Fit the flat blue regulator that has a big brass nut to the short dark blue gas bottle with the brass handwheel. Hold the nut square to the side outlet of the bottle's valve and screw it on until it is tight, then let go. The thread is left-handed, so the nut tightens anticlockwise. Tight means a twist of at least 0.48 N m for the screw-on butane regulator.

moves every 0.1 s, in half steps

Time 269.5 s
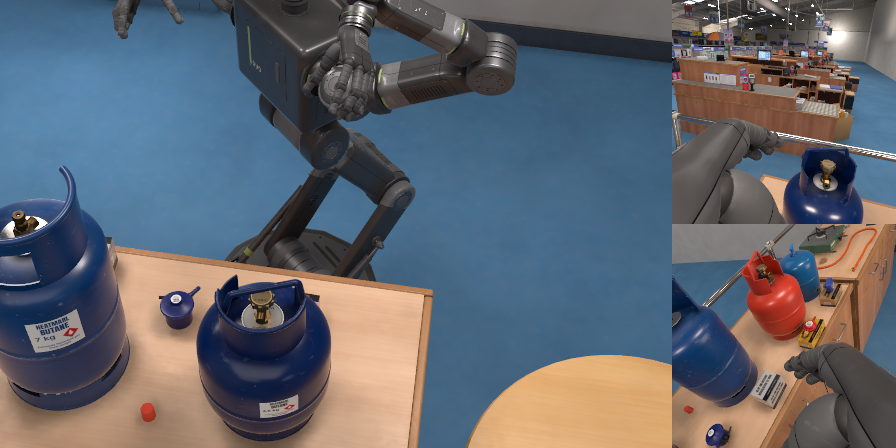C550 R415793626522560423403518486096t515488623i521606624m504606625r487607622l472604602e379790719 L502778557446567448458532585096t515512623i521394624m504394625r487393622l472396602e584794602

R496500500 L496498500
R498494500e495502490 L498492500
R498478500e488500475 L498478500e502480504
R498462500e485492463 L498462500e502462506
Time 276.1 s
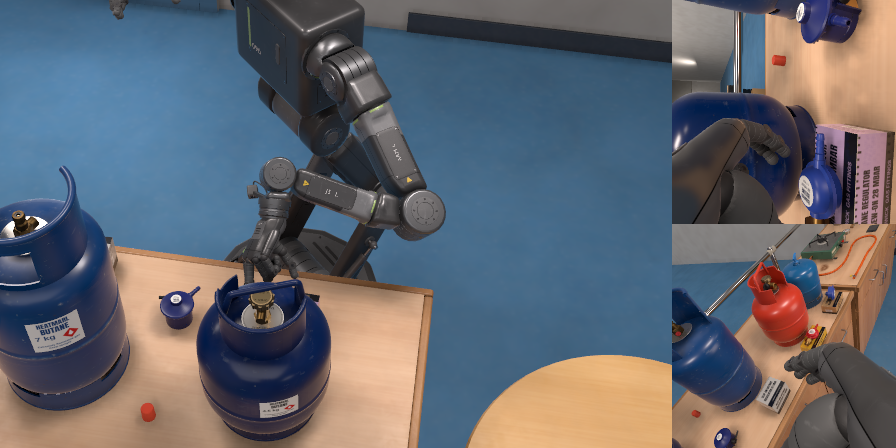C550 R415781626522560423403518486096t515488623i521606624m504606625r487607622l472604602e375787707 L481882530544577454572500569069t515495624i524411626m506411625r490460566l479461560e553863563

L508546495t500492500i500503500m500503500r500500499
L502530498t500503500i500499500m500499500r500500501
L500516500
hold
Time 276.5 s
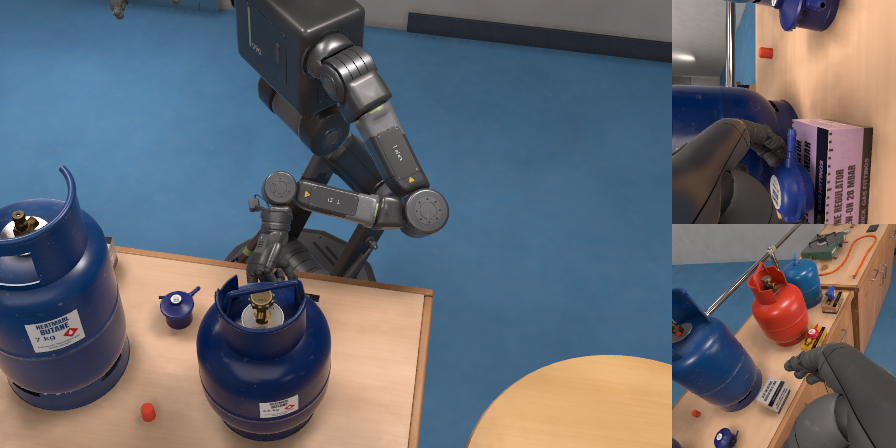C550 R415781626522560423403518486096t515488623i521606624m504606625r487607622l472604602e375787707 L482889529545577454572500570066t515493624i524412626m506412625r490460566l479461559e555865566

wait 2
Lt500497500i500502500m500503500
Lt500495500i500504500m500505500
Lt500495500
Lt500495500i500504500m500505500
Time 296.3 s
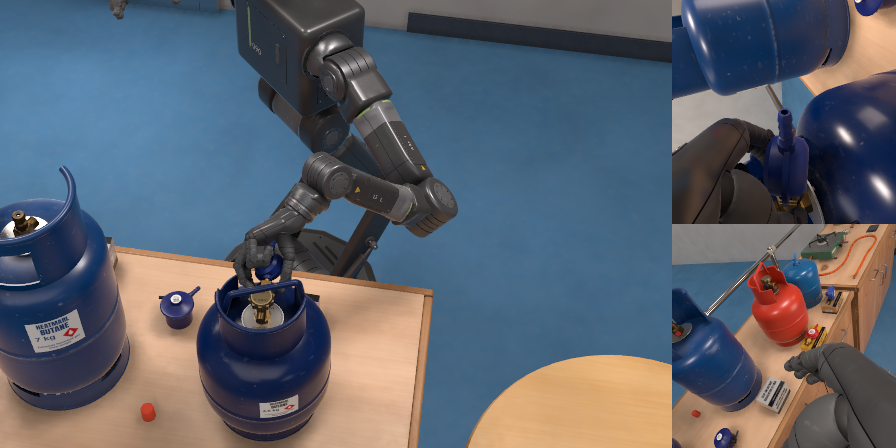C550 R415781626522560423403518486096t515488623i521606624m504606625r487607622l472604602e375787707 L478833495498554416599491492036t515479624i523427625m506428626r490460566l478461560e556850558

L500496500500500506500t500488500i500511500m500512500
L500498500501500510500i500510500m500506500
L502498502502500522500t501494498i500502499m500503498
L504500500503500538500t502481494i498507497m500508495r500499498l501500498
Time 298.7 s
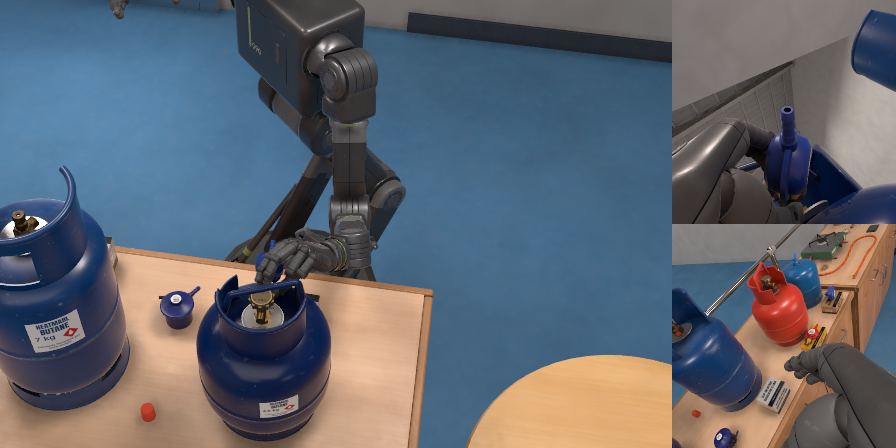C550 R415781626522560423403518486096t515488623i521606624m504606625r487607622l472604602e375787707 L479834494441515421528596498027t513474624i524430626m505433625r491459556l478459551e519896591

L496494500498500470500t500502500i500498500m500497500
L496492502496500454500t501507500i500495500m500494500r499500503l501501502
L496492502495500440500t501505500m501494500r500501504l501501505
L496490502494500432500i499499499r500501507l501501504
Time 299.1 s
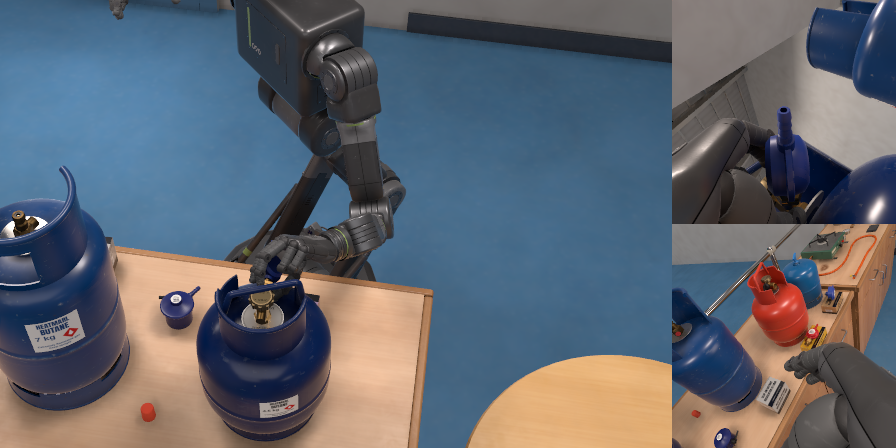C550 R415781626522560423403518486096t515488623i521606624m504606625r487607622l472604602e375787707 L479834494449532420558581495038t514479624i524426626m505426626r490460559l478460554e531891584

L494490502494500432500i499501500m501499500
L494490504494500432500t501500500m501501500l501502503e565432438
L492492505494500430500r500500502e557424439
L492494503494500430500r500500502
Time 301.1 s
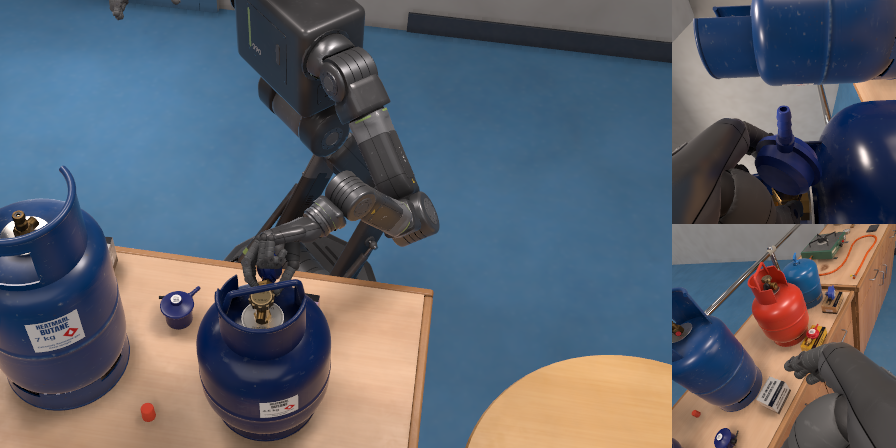C550 R415781625522560424403518486096t515488623i521606624m504606625r487607622l472604602e375787707 L478833494474551418593535492023t514472623i524435625m506432625r490460563l479461556e550869566

L506498503506500568500l501499498
L506500503506500570500t504477492i498512496m500513495r500500497l500500498
L506502503506498568500t504476492l500500498
L506502503506498568500t504477493m500512496r500499497l500500498
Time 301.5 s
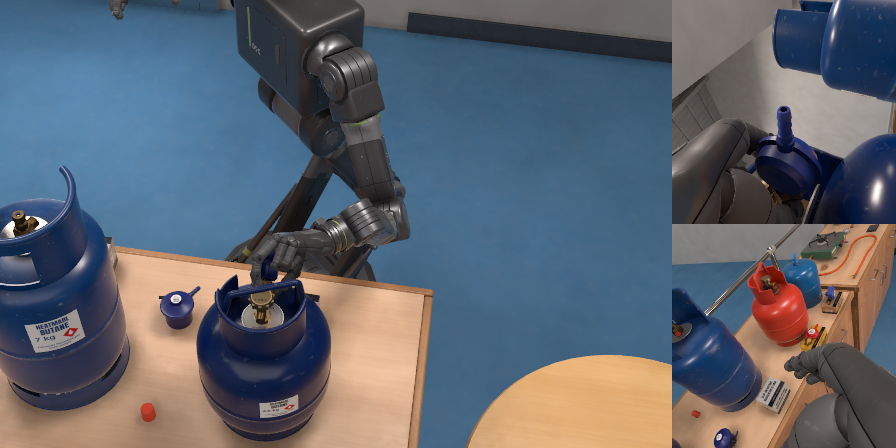C550 R415781625522560424403518486096t515488623i521606624m504606625r487607622l472604602e375787707 L478833494453537420567574494024t515472624i523435625m507432625r490460560l479460553e538886578

L506504503506500568500t503476492m499513495r500499497l500499498
L504504504506500570500t504473490i498514496m499515495l500499498e408550558
L504504504505500566500t504469488i498516495m499517493r500499498
L502502504504498544500t504470488l500499499
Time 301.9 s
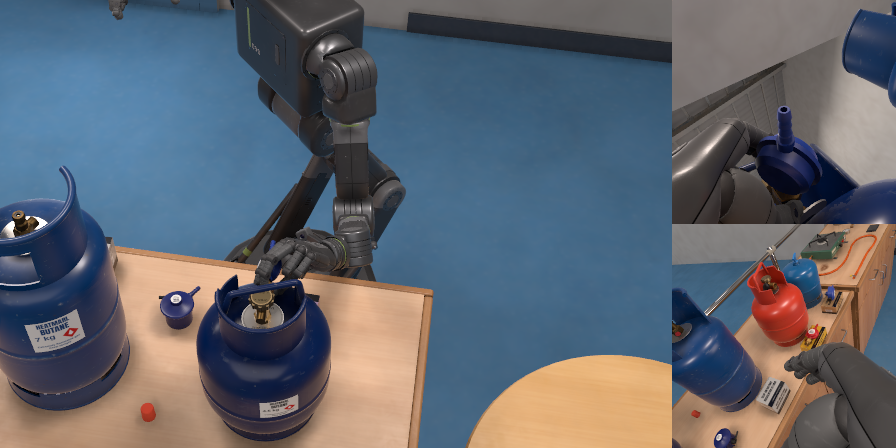C550 R414781625522560424403518486096t515488623i521606624m504606625r487607622l472604602e375787707 L478834494440515421527596498023t514471624i523435625m506432625r490459557l478459551e521895589

R500498504 L502500504r500499499
L502498504500500502500r500498499
hold
hold
Lt502484496i499508498m500509497
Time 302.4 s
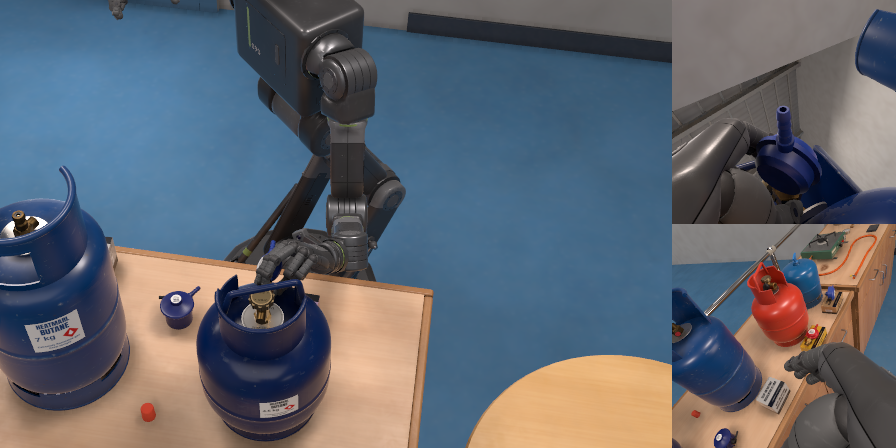C550 R414781626522560424403518486096t515488623i521606624m504606625r487607622l472604602e375787707 L478834494440513421523597498023t514471624i524435625m506432625r490457556l478458551e517896591

L502498504500500496500t500501500i500501500m500501500r500501500
L502498504499500492500i500499500m500499500
L500496504499500486500t500501500i500499500m500499500
L500496502498500474500t500501500i500498500m500498500
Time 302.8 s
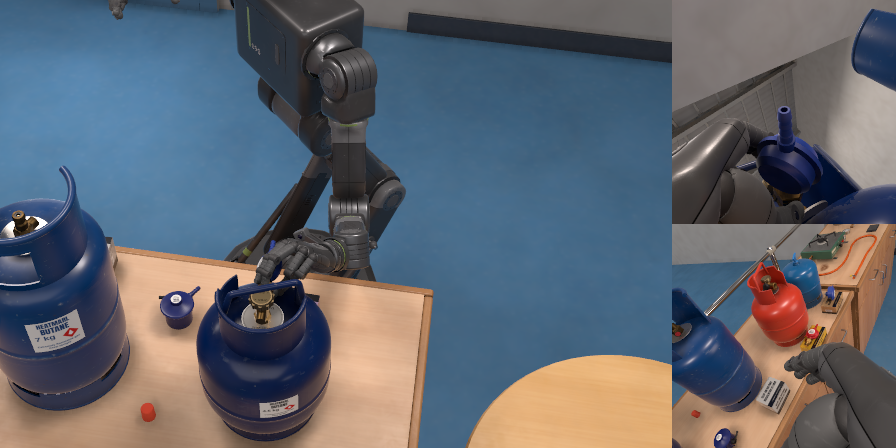C550 R414781626522560423403518486096t515488623i521606624m504606625r487607622l472604602e375787707 L479834494441515421527596498028t515474624i524432626m506430626r490458556l478458551e519896591

L498494502497502460500t500502500i499498500m500498500
L496492502496502446500t500506500i499495500m500495500r500501502l500501503
L494490504495500436500t500505500i499495499m500497499r500501506
L494490504494500430500i500497499m500500499r500501505l501502506
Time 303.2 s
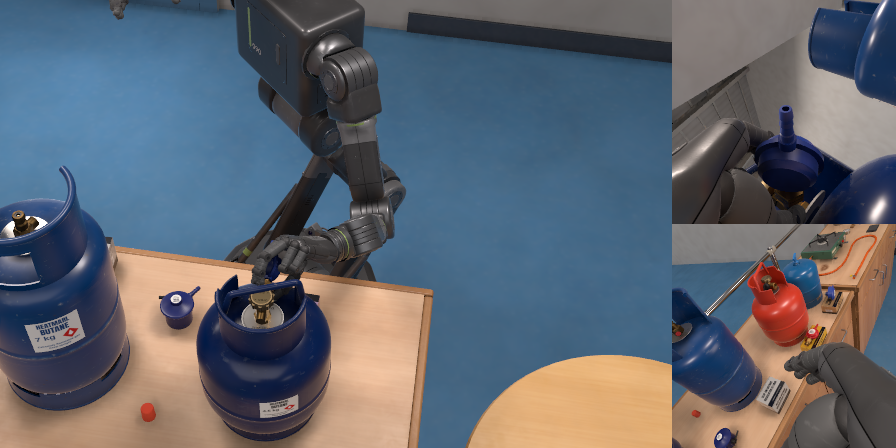C550 R415781626522560423403518486096t515488623i521606624m504606625r487607622l472604602e375787707 L479833494449531420557582495037t514478624i523428626m507426626r490459558l478459553e533890583

L492492503494500430500m500501500e571434438
L492492503494500432500i501501500r500500502l500500503e561426439
L492494503494500430500r500500502l500500502e557418439
L492494503494500428500l500500502
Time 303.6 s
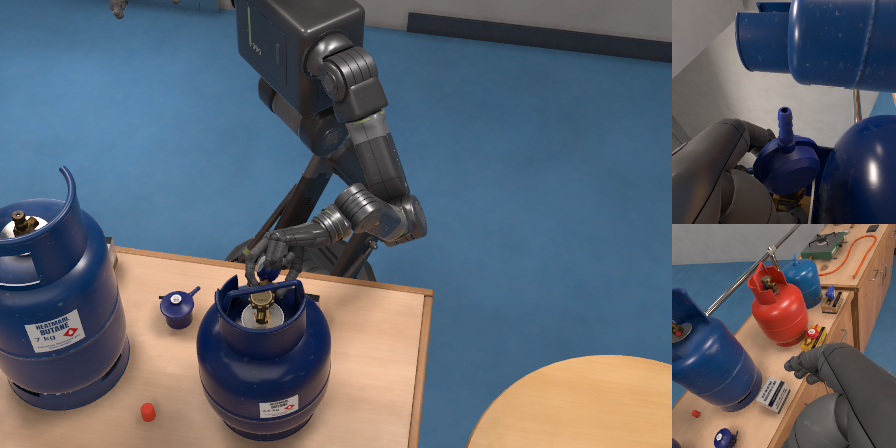C550 R415781626522560423403518486096t515488623i521606624m504606625r487607622l472604602e375787707 L478833494469548418589545492038t514479624i524427625m507427625r490459562l478460557e547875570

L492496503494500430500r500500502
L490496505494500432500r500500502
L492496505495500436500
L494496502497500458500r500500502
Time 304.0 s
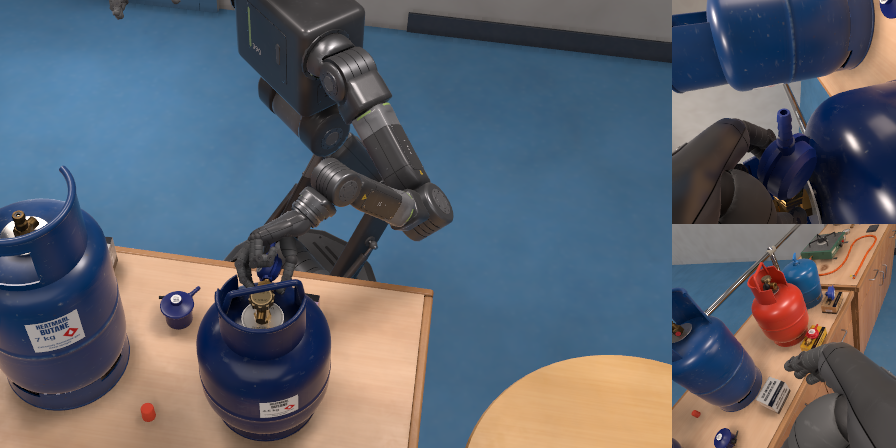C550 R415781626522560423403518486096t515488623i521606624m504606625r487607622l472604602e375787707 L478833494494554416600499492037t514479624i524427625m507427625r490459565l478461559e555854559

hold
hold
hold
Lt501495500i500505500m500506500
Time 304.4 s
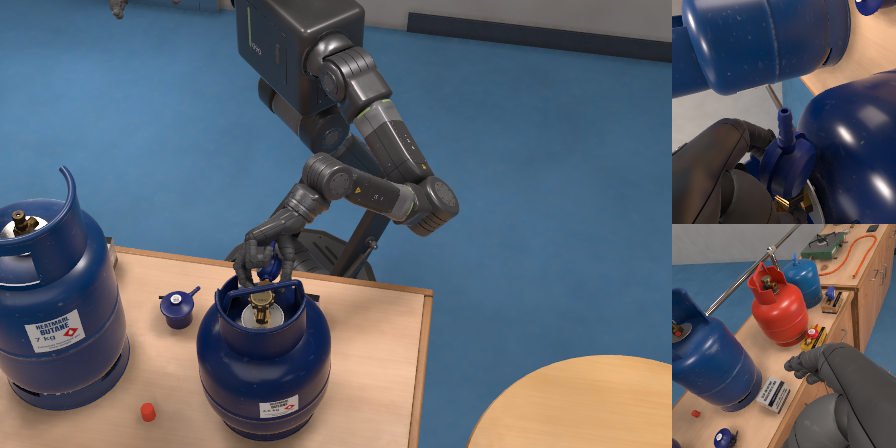C550 R415781626522560423403518486096t515488623i521606624m504606625r487607622l472604602e375787707 L478833494498554416599491492037t514479624i524427625m507427625r490459566l478460559e556850558

L498496502500500502500t501489500i500510500m500512500
L498496504500500506500t500489500i500511500
L500498504501500510500t500497500i499501500m500501499
L502498502502500524500t502485495i498505498m499505496r500500498l501500499
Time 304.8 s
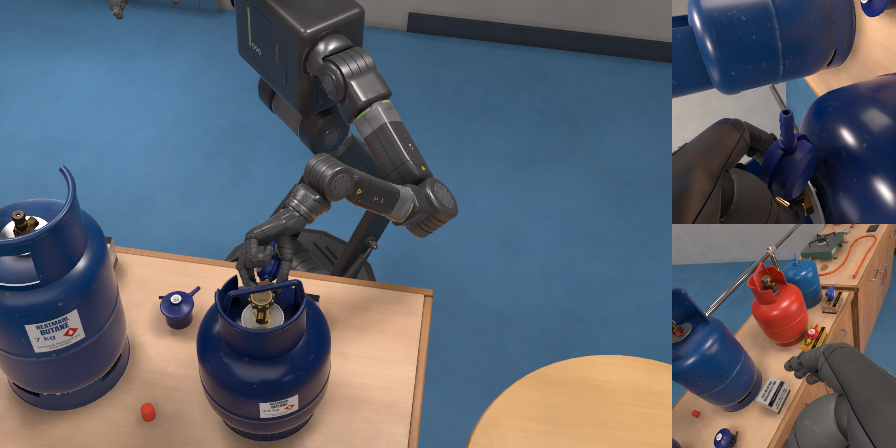C550 R415781626522560423403518486096t515488623i521606624m504606625r487607622l472604602e375787707 L478833494496554416600495492026t514475625i525434626m507434626r490459566l478460559e556852558

L504498500503500538500t504472490i497511496m499511494r500500497l501500497
L506498502504500554500t505468487i498515495m499514494
L506498503505500562500t505468487i498517494m499516493r500500497
L506500503506500568500r500500497l500500498
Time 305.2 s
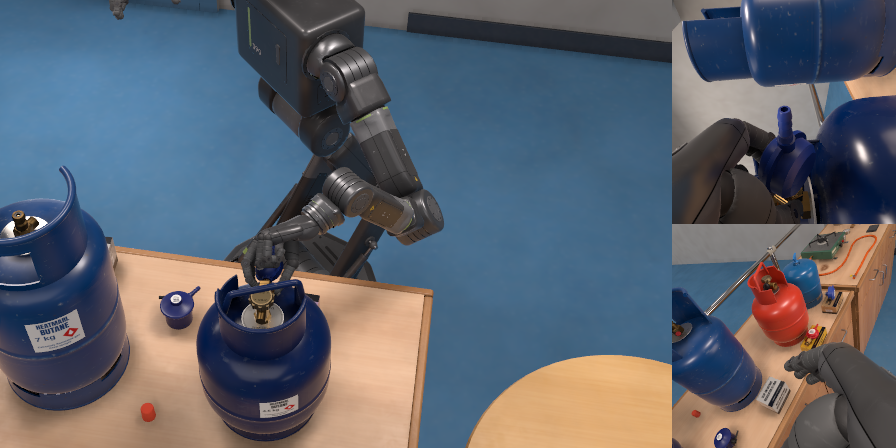C550 R415781625522560424403518486096t515488623i521606624m504606625r487607622l472604602e375787707 L478833494477553418595529492023t514471624i524434625m506434625r491459563l479460556e550868566

L506500503506500570500m500516494l500500498
L506500503506498570500i497516495r499500497l500500498
L504502504506498568500l500499498
L504502504506498568500r500499497l500499498
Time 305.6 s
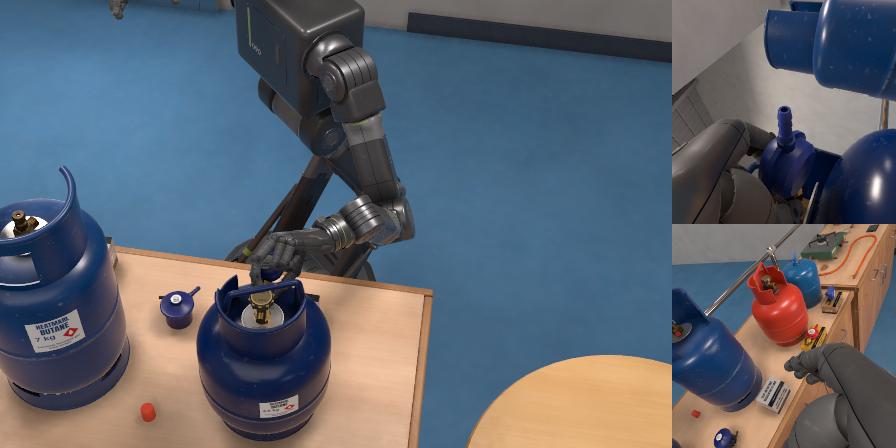C550 R415781626522560424403518486096t515488623i521606624m504606625r487607622l472604602e375787707 L478833494455539420571570494022t514471624i524434625m506434625r490460560l479460554e539885578

L504504504506500568500
L504504502506500568500r500499498l500499498e408548558
L504504502505500564500
L502502504503498542500
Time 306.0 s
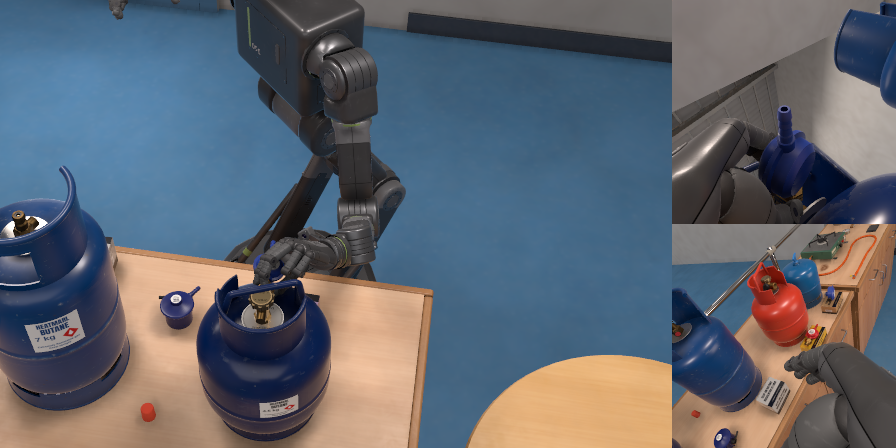C550 R414781626522560423403518486096t515488623i521606624m504606625r487607622l472604602e375787707 L479834494441517421531595497022t514471624i524434625m507434625r490459557l478459551e521895589

L500500502503498518500r500499499
hold
L502498504
hold
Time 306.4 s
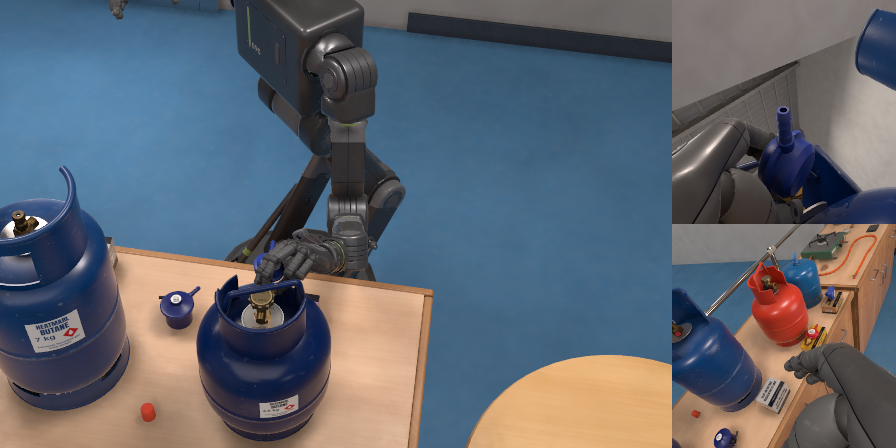C550 R415781626522560423403518486096t515488623i521606624m504606625r487607622l472604602e375787707 L479834494440513421524597498022t514471624i524434625m507434625r490458556l478459551e518896591

L502498504500500498500t503484495i498508498m499509497
Lt499500500i500501500m500501500
L500498504500500494500t500501500i500499500m500499500
L500498502499500492500t500501500i500499500m501498500
L500496502499500482500t500501500i500498500m500498500
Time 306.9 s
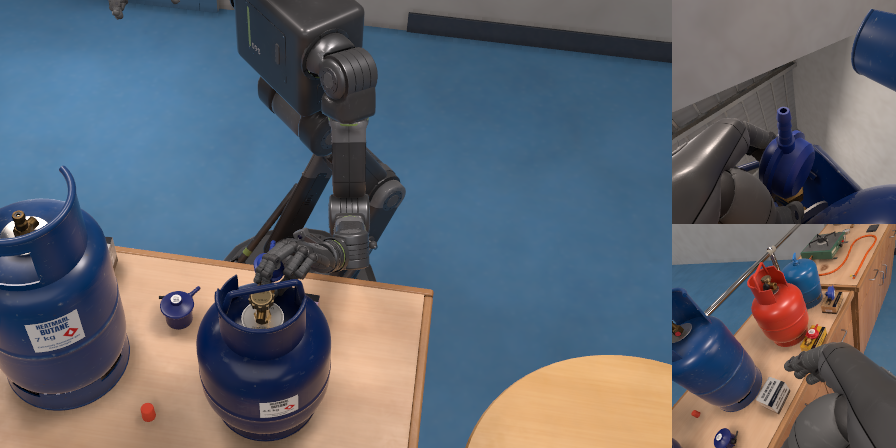C550 R415781626522560423403518486096t515488623i521606624m504606625r487607622l472604602e375787707 L479834494441514421526596497027t514474624i525432625m506432625r490458556l478459551e519896591

L500494502498500470500t500502500i500498500m500498500
L498492502496500454500t500507500i499494500m500495500r500500503l500500502
L496492502495500440500t501506500m500496500r500501504l500501503
L494492502496500432500t501504500i499498500r500503505
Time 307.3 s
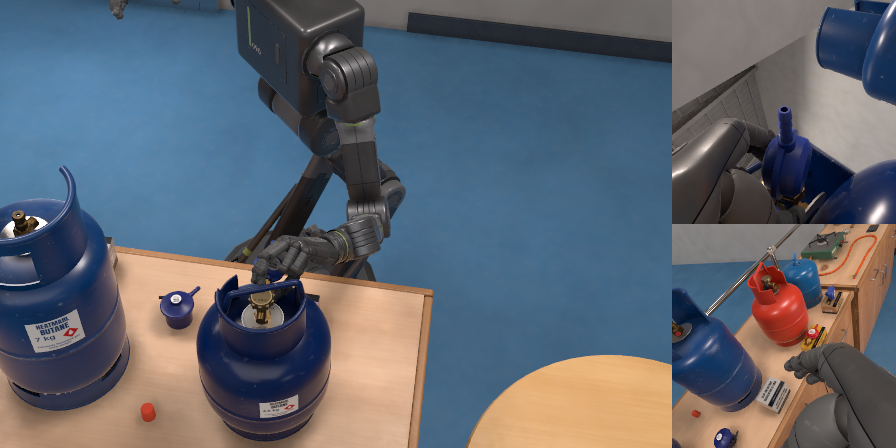C550 R415781626522560423403518486096t515488623i521606624m504606625r487607622l472604602e375787707 L479833494447529420553585495037t514479624i524427626m507428625r490458559l478459553e531891584

L494492502496500432500t501500500r500501505l501502505
L494490502494500432500r500501504l500501503
L492492505494502430500r500499503l500500503
L492494505494500430500r500500502l500500502
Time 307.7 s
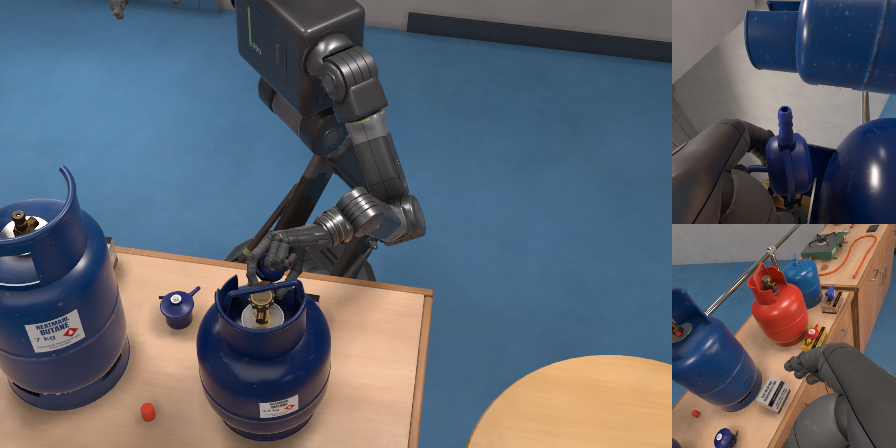C550 R415781626522560423403518486096t515488623i521606624m504606625r487607622l472604602e375787707 L479833494466547419586550493037t515479624i524427626m506427625r490460564l478460557e546877572

L490494503494500432500r500500502e545406440
L490494503494500432500e537396441
L490494503494500430500l501500501e533382443
L492498503495500444500
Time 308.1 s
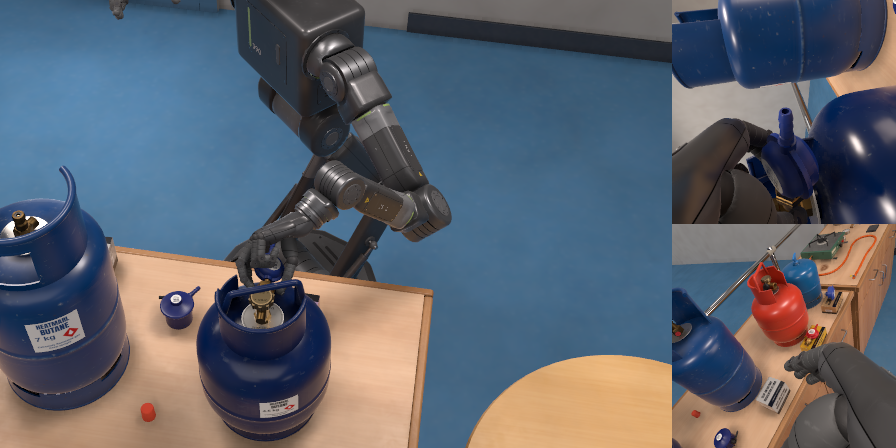C550 R415781626522560423403518486096t515488623i521606624m504606625r487607622l472604602e375787707 L478833494491554416600504492037t515479624i524427626m506427625r490460566l478461559e555856560

L496498502
hold
L498498502500502500500
hold
